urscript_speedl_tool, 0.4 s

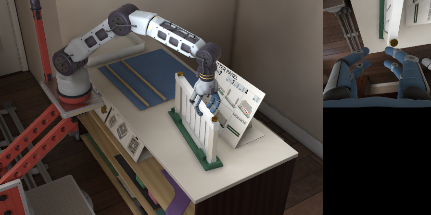R 171 1064 1465, 0 100 0, 93 0 37, 35, tips 18 -25 146, 18 26 147, -18 25 146, -18 -25 146. Base. Camera 1404, 0 58 81, 100 0 0

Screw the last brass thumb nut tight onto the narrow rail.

halt
